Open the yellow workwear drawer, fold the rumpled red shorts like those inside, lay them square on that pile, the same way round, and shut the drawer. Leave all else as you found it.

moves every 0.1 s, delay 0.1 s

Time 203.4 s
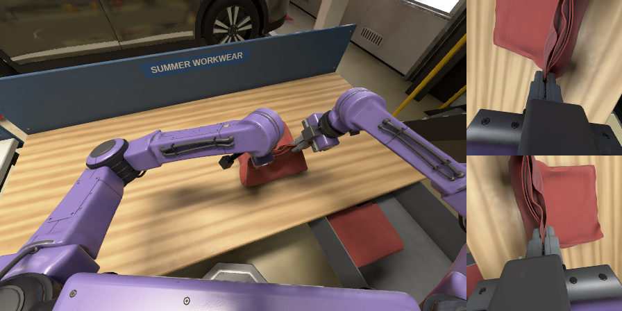C555 R548616343465591523475468591007e623585268 L517616334509592538533533411007e432589310 E503554

R487496537499500499500 L487496537498500499500e494504498
R488498535499500498500 L488497535499501499500e497503499
R489499532 L489498532499501499500e497503499
R491499528499500498500 L490499528499500499500e498503499
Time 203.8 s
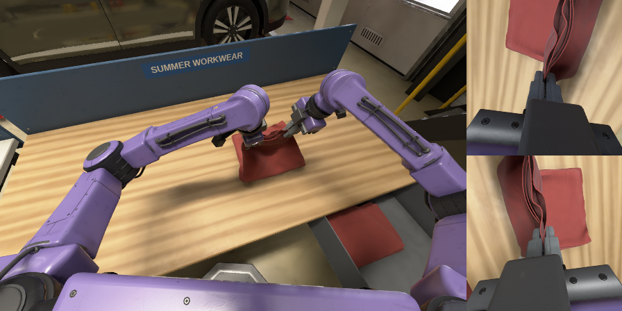C555 R544615356467592520474470592007e614586281 L513615348511593535532530410007e430591309 E503554

R494499519 L493499518499500499500
R497499509 L496499509
hold
hold
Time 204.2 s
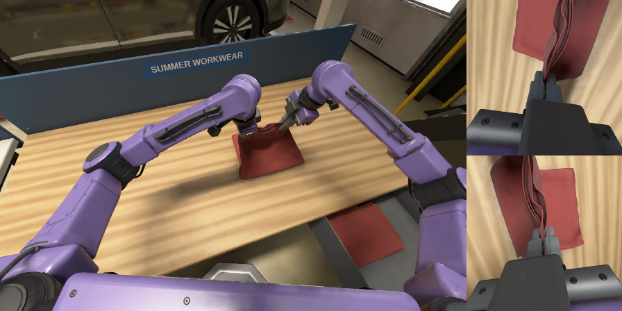C555 R542615363468593519474472592007e608586287 L511615354512593534532529410007e430591309 E503554

hold
hold
L500500500
hold
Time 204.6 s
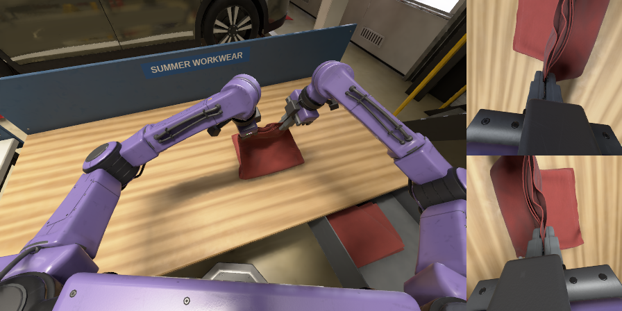C555 R542615363468593520474471592007e608586287 L510614354512593534532529410007e429591309 E503554

hold
hold
R501500498 L501499498 B501500500
R501500497 L501500496 B503500501
R501500495500501500500 L501500494 B505500503
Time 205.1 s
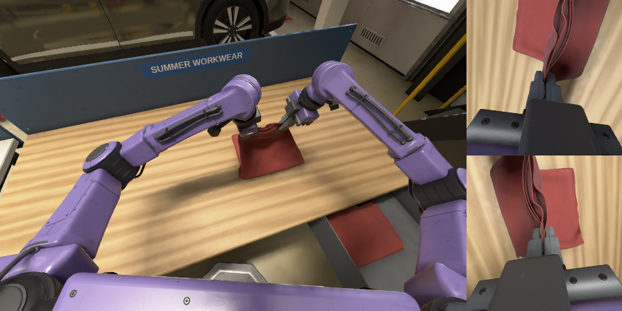C555 R542615363468593520474471592007e608586287 L511614354512593534532529410007e430591309 E503554

R501500493 L501500494 B506500504
R501500491 L501500493 B507500504
R502500489 L502499490500501500500 B509500505
R504500487 L503499488 B510500506
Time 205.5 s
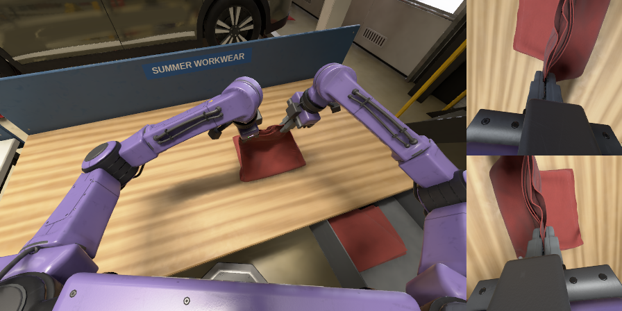C555 R542615360468593520475471592007e610586285 L511615351512593534532529410007e429591309 E503554

R504500486500501500500 L503500487e500501500 B511500506
R505500485 L504500486500501500500e501501500 B512500507
R505499483500502500500 L505500483e502502500 B514500507
R506499481 L506499482500502500500 B515500508
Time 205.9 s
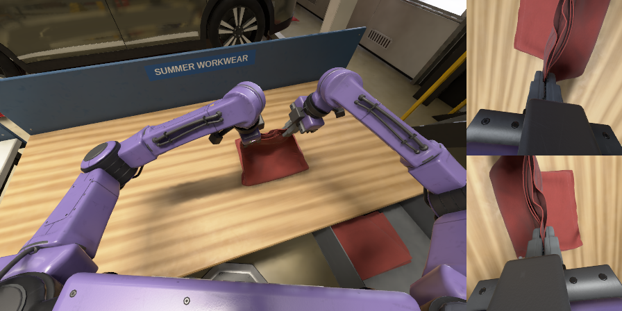C555 R544615355468593521476471593007e613585281 L512614347512593534531529410007e429591309 E503554

R506500480500502500500 L506500482 B515500508
R507500479 L506500481499502500500 B516500509
R507500478500502500500 L507500479499502500500 B517500509
R508499477e513499482 L507500479e503499500 B517500510
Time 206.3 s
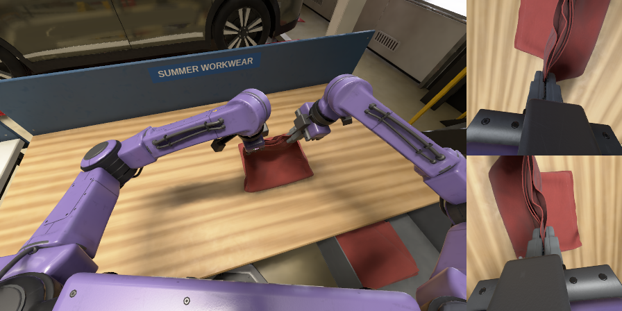C555 R546614348469592522478471593007e618584276 L515614340513593534529529409007e429590309 E503554

R508500477499502500500e513500481 L507500479500502500500e504500500 B517500510
R508500476 L507500478500502500500e504501500 B518500510
R508500475499502500500 L508500477500502500500 B518500510
R508500475500502500500 L508500478500502500500 B518500510
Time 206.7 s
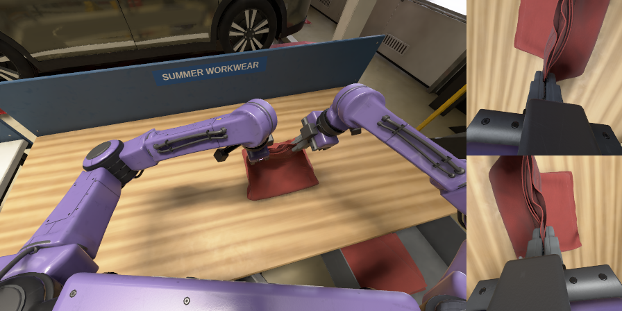C555 R549615339469592522480471594007e623584269 L517615332514593533527529408007e430590309 E503554

R508500475500502500500 L508499479500502500500 B517500510
R508499475500502500500 L507499478500503500500 B517500510
R508500476499502500500 L507499478e506498501 B517500510
R507500477499502500500 L507500479500502500500 B517500509
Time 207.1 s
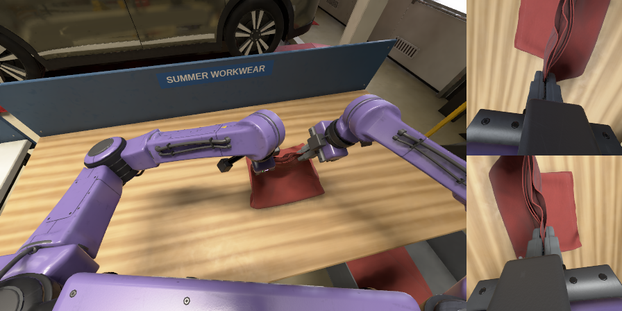C555 R552615331470592523483471594007e627582261 L520614325514593533524529407007e432589310 E503554

R507500478500502500500 L507500481500502500500 B516500508
R507499479500502500500 L507500481500502500500 B515500508
R507499480500502500500 L506499481500502500500 B514500508
R506499481 L505499482500502500500e507498501 B513500507
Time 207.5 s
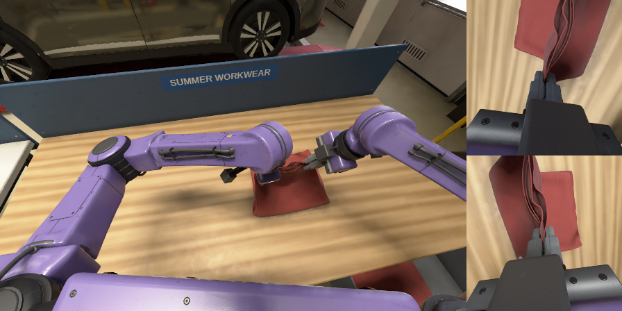C555 R554615323470592524485471594007e631578252 L522615317515593533522529407007e434588310 E503554

R505500483500502500500 L505500485500502500500 B512500506
R505500484 L505500486500502500500 B511500506
R504500486 L504500488 B509500506
R504500487499501500500 L503499489500502500500 B508500505
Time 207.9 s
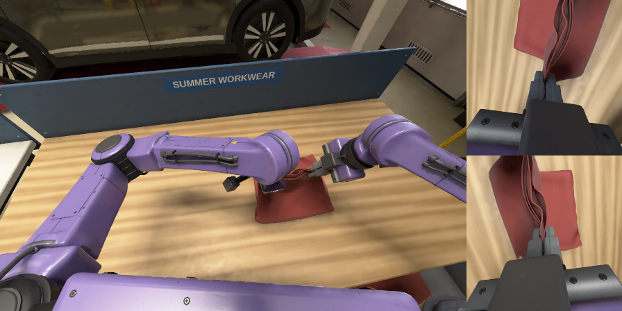C555 R556614317471592525487471595007e633575246 L524614312516593533520529406007e436587310 E503554

R503499488 L503499490 B507500503
R503499491500501500500 L503499492 B505500502
R503500494500501500500 L503500495500501500500 B503500502
R503500496 L503500496 B502500501
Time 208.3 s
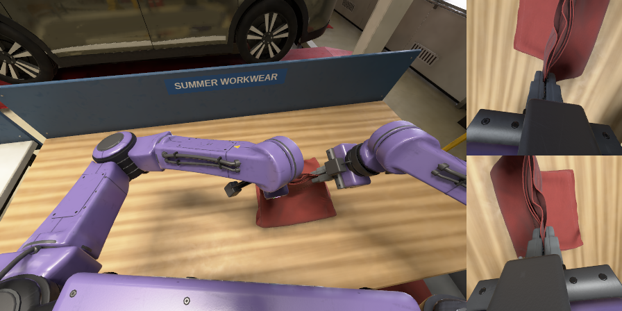C555 R558614313471593524488471595007e634573242 L525614309516593532519529406007e438585311 E503554

R502500497500501500500
R502499498 L502500499
hold
hold
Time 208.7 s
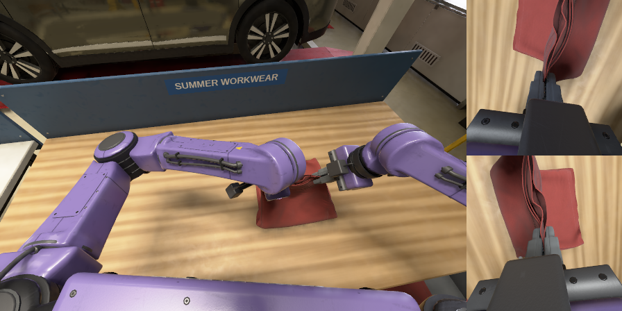C555 R558615312471593525489471595007e634572240 L526614308517593532518529406007e439585311 E503554

hold
R499500500
hold
hold
hold
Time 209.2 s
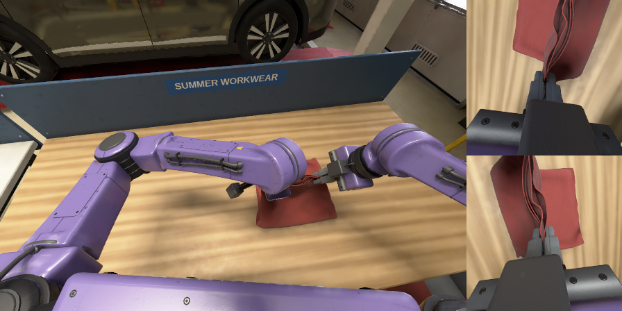C555 R558614312471593525489471595007e634572240 L526614308517593532518529406007e439585311 E503554

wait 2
R498501508498500499500 L499502506498501500500
R497503516496500499500 L498504512495501499500
R496505523494499499500 L496505519493501499500
R496506525493499499500 L495506523493501499500e491516496
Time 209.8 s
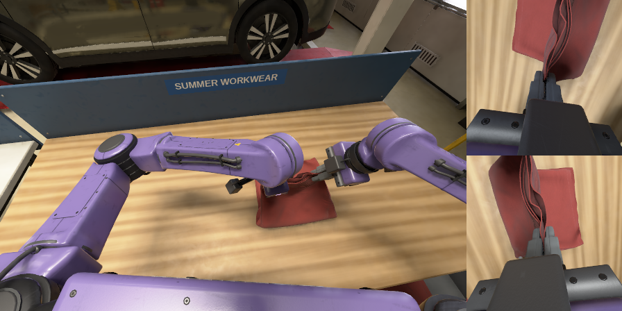C555 R558615316472593522489474596007e633574244 L526615311517594529517526405007e438586311 E503554

R496507525492499498500 L495507525493501499500
R495507525493499498500 L495508526493501499500
R495509527493499499500 L495509527493501498500
R495510528493499499500 L495510528493501498500e496515495
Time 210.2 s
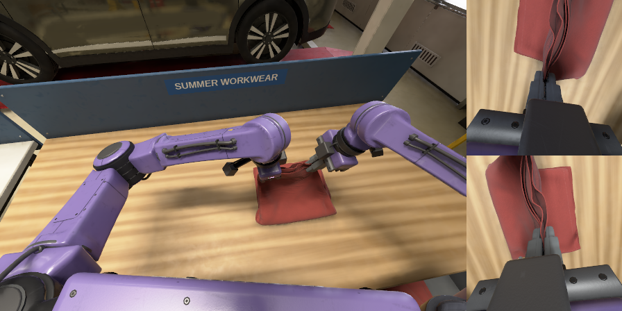C555 R556618324473596513487483598007e630579257 L524618320518596520516517403007e435591310 E503554

R495513529493499499500 L495512529493501498500e498515495
R496514529493500498500 L495514529493501499500e500514495
R496517528493500499500e481512529 L495517528493501499500e501512496
R496518527494500499500e480512527 L495519527493500499500e503511496
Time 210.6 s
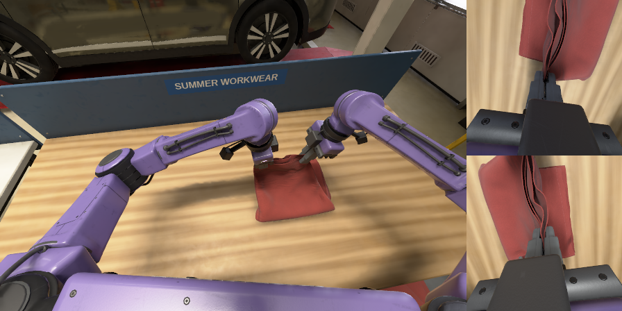C555 R555622335474597503486493599007e624582268 L523622330520597511515508401007e434596308 E503554

R495521526494499499500 L495521526493500499500e504511496
R495522526494499498500 L496522526493501499500e505510496
R496524524493499498500 L496524524493501499500e507510496
R496524523493499499500 L496524523494501498500e508510496
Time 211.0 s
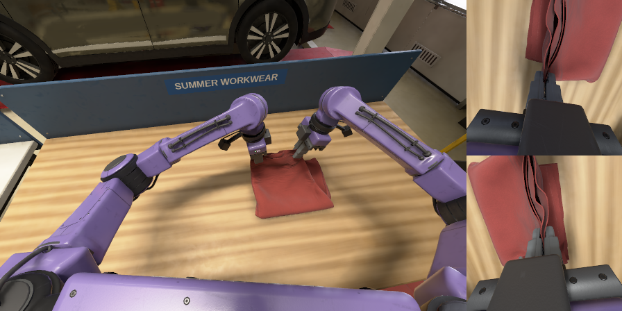C555 R553629343475597496485500599007e616586278 L521629338521598503515499401007e435600307 E503554

R497524521493499499500 L496524521494500499500
R497524520494499499500 L496524520494501498500
R497523518494499499500 L497524518493501499500
R497523517494499499500 L496524517493501499500
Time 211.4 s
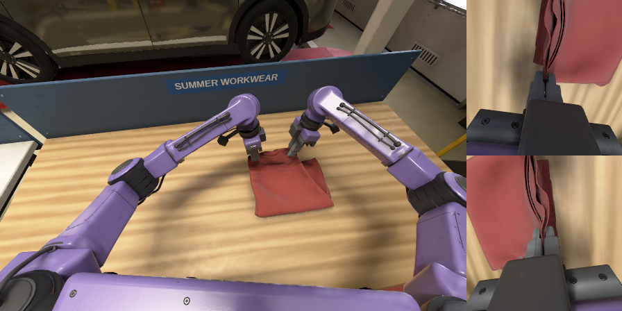C555 R552638351477596487484510598007e608589286 L520637346523597494514491401007e438603306 E503554

R497522516493500499500 L497522515493500499500e515503498
R498521515493500498500 L497520514493500499500
R498519513493499498500 L498519513493500498500
R498517511494499499500 L498516512494501499500
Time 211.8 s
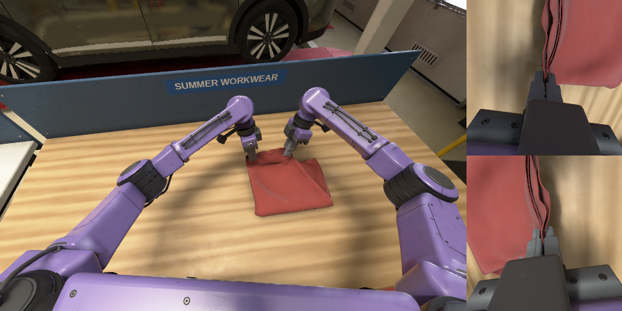C555 R551647357478595477483520597007e598591292 L519647352524596483512480403007e443604305 E503554

R498511508 L498511508496501499500
hold
R500500501500500499500
R500499499
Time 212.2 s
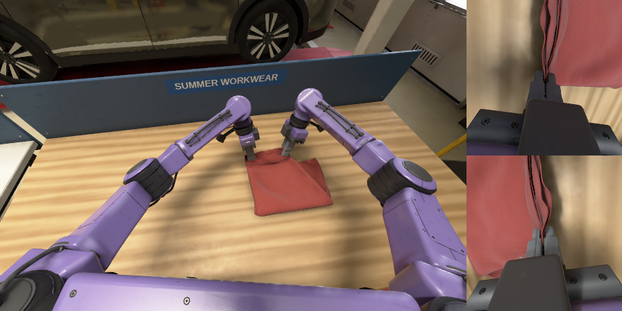C555 R551650360479594472482524595007e591591296 L518651355525594478511475404007e448602305 E503554

hold
hold
hold
hold
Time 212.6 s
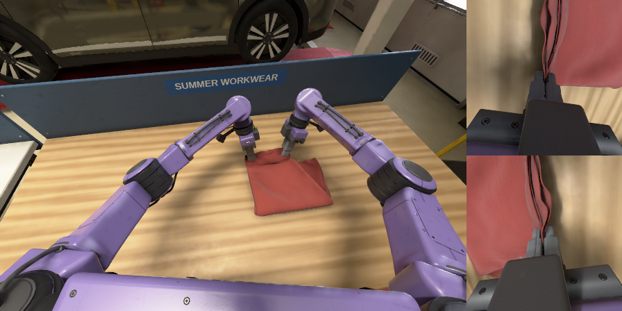C555 R551650360480594472482524595007e591591296 L519650355525594479511475404007e448602305 E503554

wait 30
R500501501 L500501501
R499506503499500500500e491505503 L499506503499500500500
R499512506498500500500e483507505 L499512507498500500500
R498516508 L499516509
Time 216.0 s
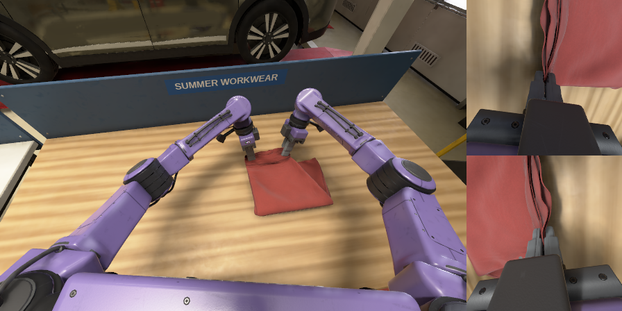C555 R551651360480594472483525595007e590592297 L518651355525594479511475404007e448602305 E503554

R498517509 L499516509
R499514507 L499513507
R499509504 L499509504
R500504502 L499504502
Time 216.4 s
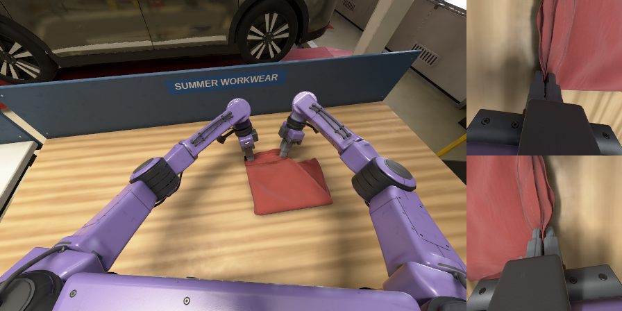C555 R550657363480593470482526595007e583594299 L518656358525594477511473404007e452601305 E503554

hold
hold
hold
R500500501500500500523 L500501500500500500523
hold
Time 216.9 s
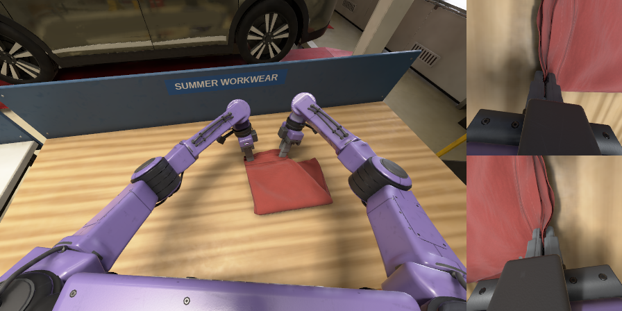C555 R550658363480593470483526595007e582594299 L518657359525594477511474404007e453601305 E503554

hold
hold
R500500499
hold
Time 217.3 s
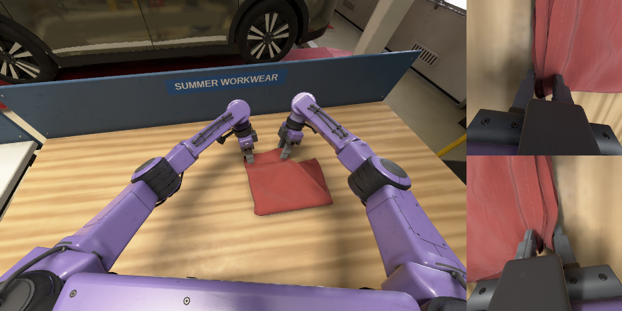C555 R550658363480593470482526595030e582594299 L518658358525594477511473404030e453601305 E503554

hold
hold
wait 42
R500500501501500500504 L500500502501500500504
R499500506504500501500 L499500506504499500500
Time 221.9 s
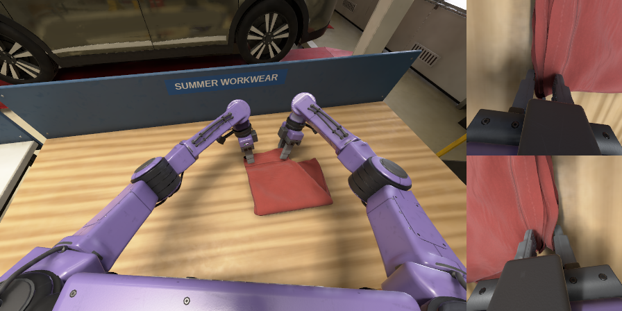C555 R550658363480593470482526595030e582594299 L518658358525594477511474404030e453601305 E503554

R498499511507501501500 L498499511507499501500
R497498515510501501500 L497498515510499501500e495504501
R497495517510501501500 L497495517511499502500
R497491517510501501500 L497491517510499502500
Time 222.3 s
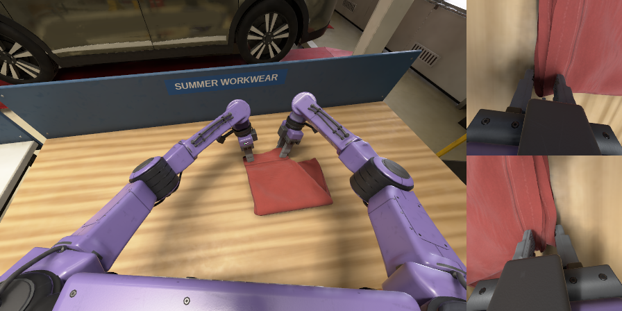C555 R550657366479595477483520597034e583594299 L518657362524596484512480403034e452601305 E503554

R498484515509501502506 L498484515509499501506
R499474510509502502500 L498474510509499501500
R500464503510502502505e528493491 L500464502509499501507
R501456492511502502500e539492484 L501456492511499502500e476498504
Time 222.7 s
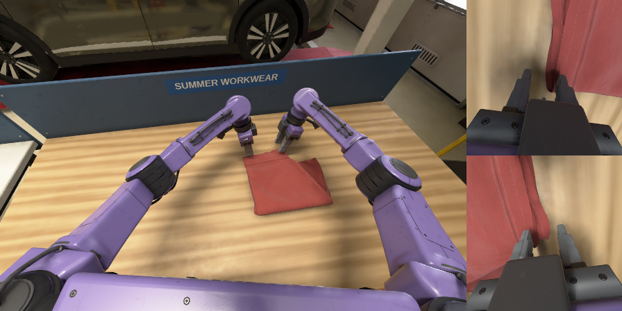C555 R549652372477597488484508598040e586592298 L517652367523597495514492401040e449600306 E503554

R502457485511501502500e541493481 L502457486510499502500e478499502
R502471487 L502472487507499501500
L501487494
R500498499
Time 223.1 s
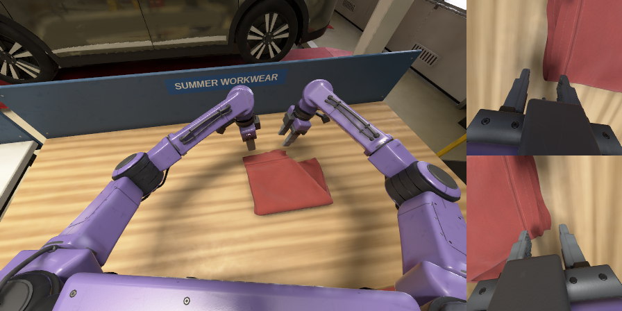C555 R550638369475597502486495599046e599589293 L517638364521597508515505401045e442599308 E503554

hold
hold
R502499489503500500500 L502498488503499503500
R504498478507500501500 L503498477506498506500
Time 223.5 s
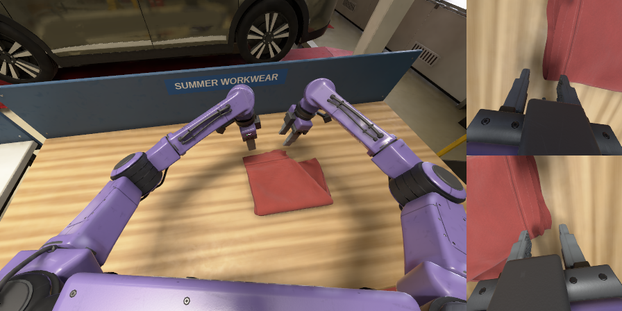C555 R550638368475597501486495599046e600589292 L517638363521597508515505401045e441599307 E503554

R506498469509500501500 L504498469508498508500e493504499
R508496465509500502500 L505498466508498509500e495503499
R509497464509500502500 L507497464508498509500e499502499
R510498463509500502500 L507498463508498509500e502498501
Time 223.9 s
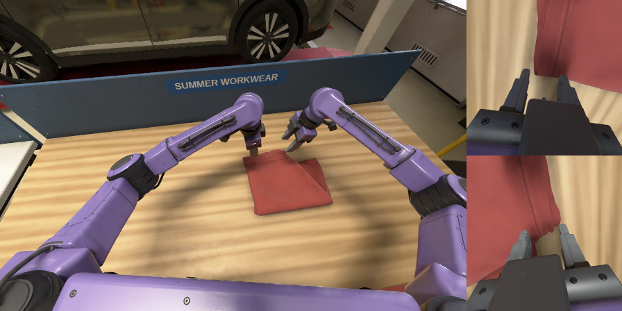C555 R551637360474596510486485598046e611590283 L518637355513598516517514402045e439600307 E503554

R511498461509499501500 L508498462508498509500e505496501
R512498460509499501500 L509498460508498509500e509494502
R513498459509500501500 L510498459508497509500e514492503
R515500458509500502500 L512499458507497509500e518490503
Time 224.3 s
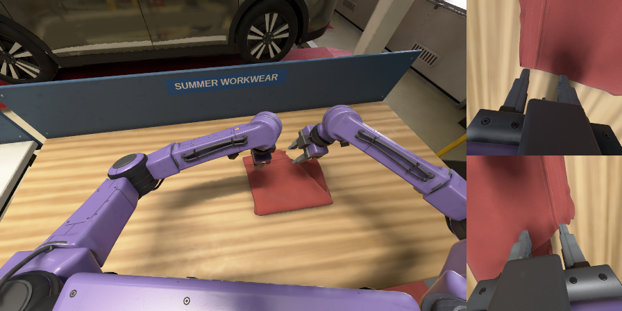C555 R555636346472594522486474595046e623589268 L521637341502596527517526405045e440599307 E503554

R516500458509500502500 L512500458507497509500e522487503
R517502458509499502500 L513501458507498509500e526484503
R518503459509500501500 L514503458508498509500e530481502
R519505460508500501500 L515504459508498509500e535480500
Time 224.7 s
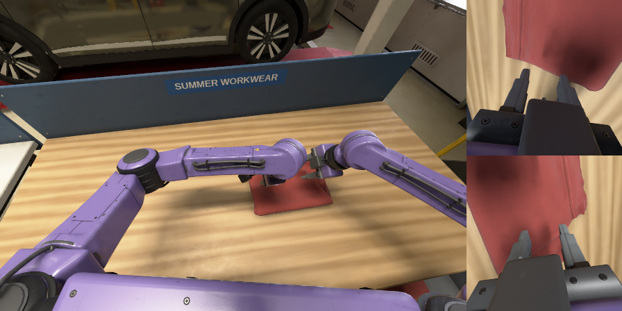C555 R561636331470590533487462592046e631582250 L525636326490593536517537409045e447595308 E503554

R519507462508500502500 L515506460508497509500e537479497
R519510463509499502500 L515509462508497508500e541482493
R519514467509499502500 L515514466508497508500e542485489
R518518471509500501500 L514519470507498508500e539492486
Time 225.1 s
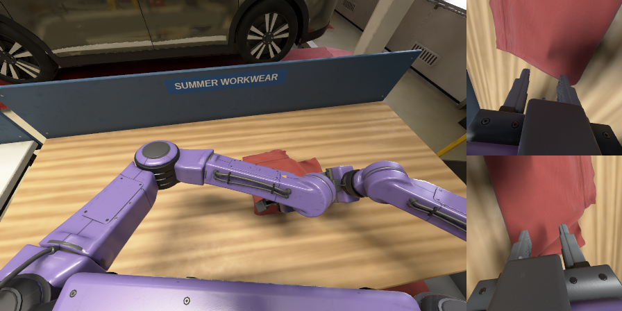C555 R567638318469585542487452587046e634569231 L530638312479587545515548414045e460588307 E503554

R515524479507500501500 L512524478505498507500e534502484
R511529487505500501500 L509529487504499505500e523513485
R507533497 L506532497e512521488
R503531503 L502531503e502524492
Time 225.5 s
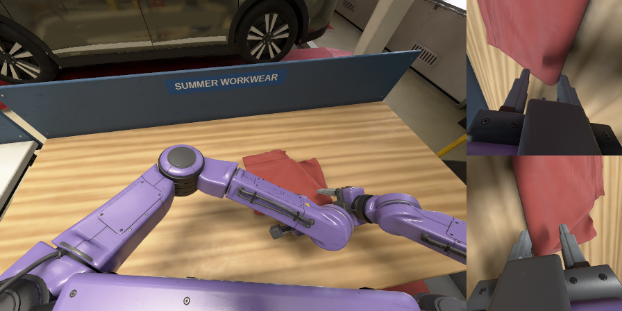C555 R573646309468580550488444582046e632562222 L535646304471581551512556418045e473587302 E503554

R501522505 L500521505
L499511503
hold
L500500499
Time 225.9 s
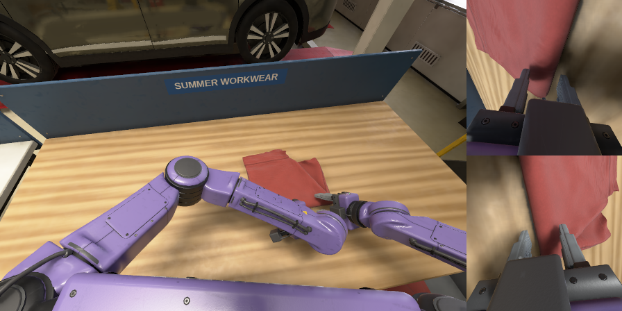C555 R574655310467580550488443582046e633566224 L536654304470580551512557418045e473593300 E503554

hold
hold
hold
hold
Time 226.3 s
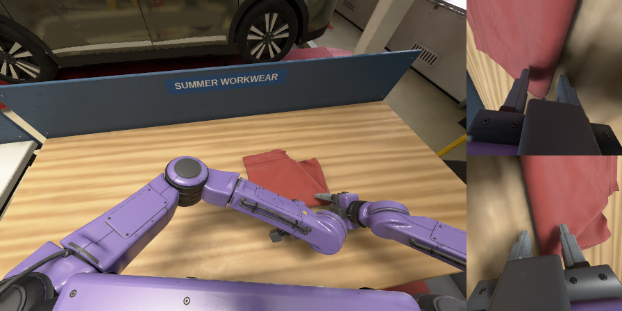C555 R574654310467580550488443582046e633566225 L536655304470580551512557418045e473594300 E503554

R500499501
hold
hold
hold
hold
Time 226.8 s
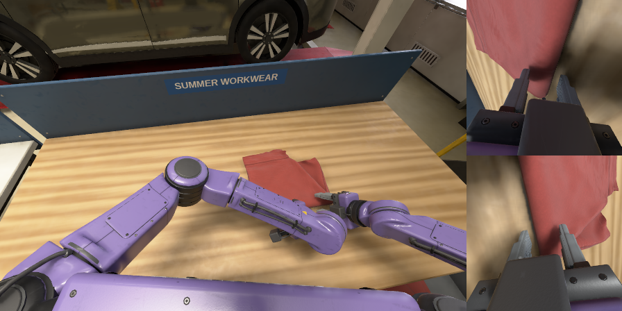C555 R574654310467580550488443582046e633566225 L536654304470580551512557418045e473594300 E503554

R499503503 L499503503
R498507507 L499507506
R498508510 L499508508
R499506509500500500496 L499506508500500500496
R499504507 L499504507500500500495
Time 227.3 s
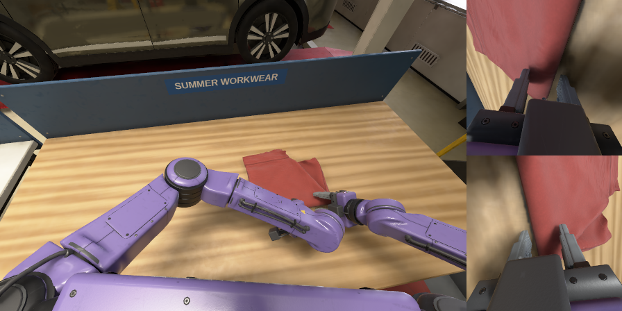C555 R574656312467580550488444582046e634568227 L536656306470581551512556418045e473595300 E503554

R499505507500500500496 L499505508
R500505507 L499505507500500500496
R499504507501500500496 L499505508
R499505508 L499505507501500500496
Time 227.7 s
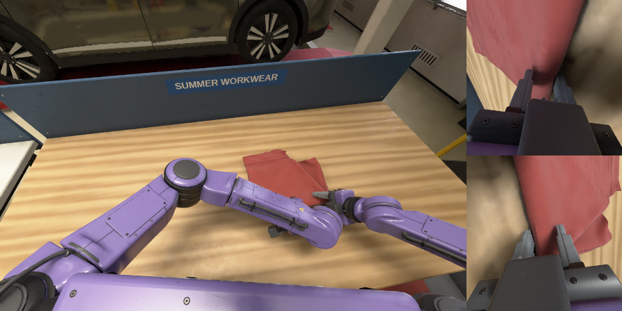C555 R574657314468580550487444582038e634569229 L535657308470581551512556418035e472595301 E503554

R499504508501500501496 L499505508
R498504509 L499504508500499500496
R499503508500500501496 L499504509500499500500
R499503508 L499502508500499500496e496503500
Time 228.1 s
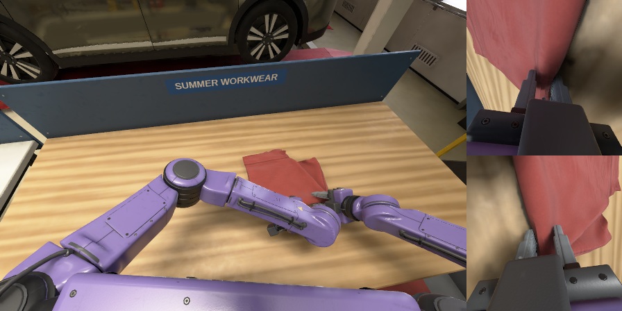C554 R573657315468580550488444582030e634571231 L535657309470580552512557418026e472596301 E503554

R500501506500500500496 L499501508501500500500
L500500504501500500496
R499500502501500500496
L500500500501500500496
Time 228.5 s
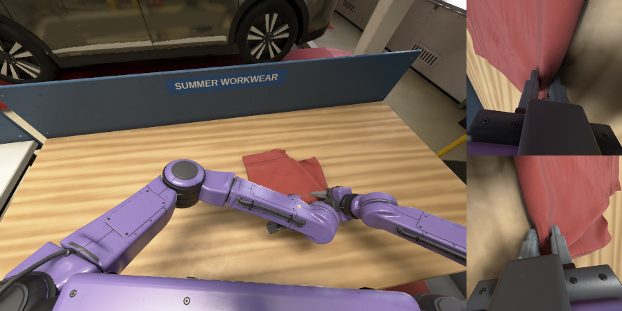C555 R573658317468580550488444582023e634572231 L535658310470581551512556418020e471596300 E503554

R500500500501500500496
R500499500500500500500 L499500500500500500496
R500500501500500500496
L500500501500500500496
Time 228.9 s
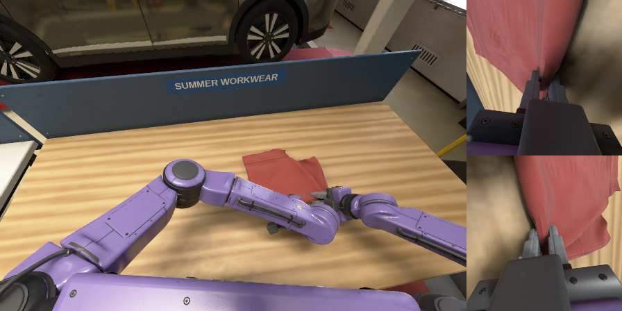C555 R573658317468580551488443581017e634572231 L535658310470580552512557419018e471596300 E503554

R500500500500500500496 L500500500500500500505
R500499500 L500499501
R500489503498500500505 L499489504498500499500
R499475507496500499500 L498475509495500499500e492488509
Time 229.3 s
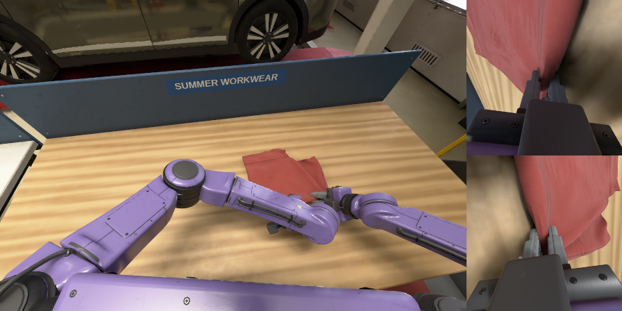C555 R573657317468580551488443581015e634571230 L535658310470580551512557419017e471596300 E503554

R498463511494500499500 L498463512493500499500e490482511
R497458513493500499500 L497458514493500499505e491480511
R497457514493500499500 L497458514494500499500e491475511
R497458514493500499500 L497458515494500499500e493468511
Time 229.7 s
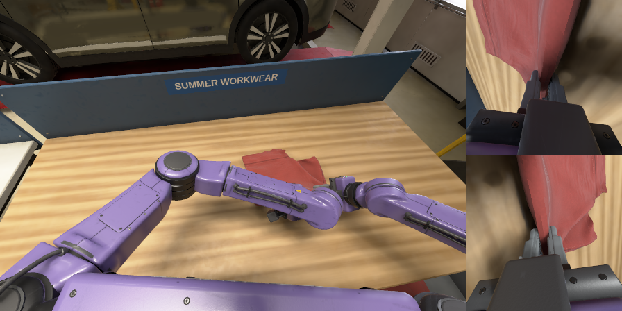C555 R573649319469583547487447584015e634570230 L534649313471584547513552415016e468591303 E503554

R497458515493500499500 L498458516493500499500e493465510
R497459516493500499500 L498458516493500499500e493467508
R497458516493500499500 L497458516493500499500e495466506
R497458515493499499500e499506515 L497458514493500499500e495465504
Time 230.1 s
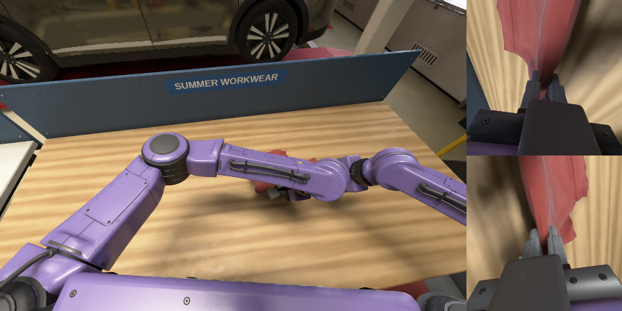C555 R572632325470587538487456589015e634572234 L533632319473588539513543411016e465580307 E503554

R498456512493500499500e497507525 L498456512493500499500e496466501
R498456509493500499500 L498455509493500499500e498468500
R499455505493500499500e497505524 L499455505494500500500e497467498
R500454501494500499500e496498521 L500454501494500500500e500462495
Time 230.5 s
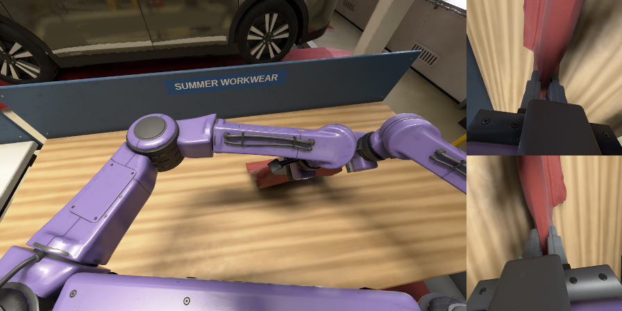C555 R571617330471591531486464592015e633575243 L533617324474591531514535407016e463568308 E503554

R501456494495500499500e499490512 L501456494495499500500
R501459487 L502459486497499500505
R503461479 L503461479
R504464473 L504464473
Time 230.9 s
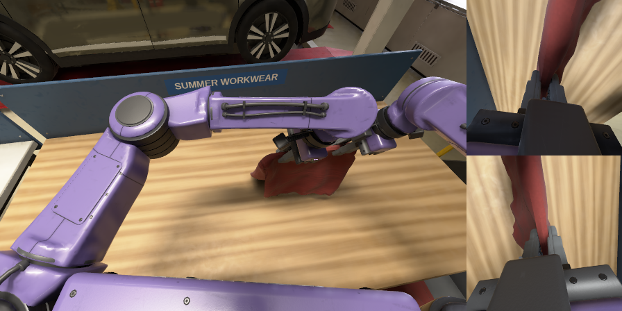C555 R571601328472593525486470594015e633573248 L533601322474593525514529405015e464555306 E503554

R506472462 L505472462e506471487
R507483451 L507482451500500500500e507476487
R509492442 L508492442e511480486
R509497439e496492431 L509497440e513481484
